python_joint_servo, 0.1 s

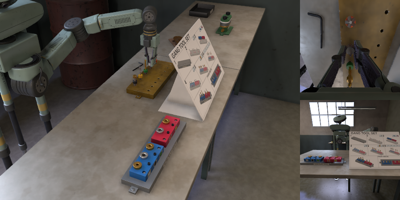R joints -95 106 84 74 76 100 -71, 552 496 66, 0 0 -100, 100 0 0, 18. Torso joints 570. Base. Camera 1118 -765 767, -34 75 -56, 91 41 -1
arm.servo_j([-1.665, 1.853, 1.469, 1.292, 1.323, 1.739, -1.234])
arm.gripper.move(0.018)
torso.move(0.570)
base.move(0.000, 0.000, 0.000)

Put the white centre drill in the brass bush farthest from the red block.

arm.servo_j([-1.652, 1.888, 1.448, 1.256, 1.300, 1.776, -1.223])
arm.gripper.move(0.000)
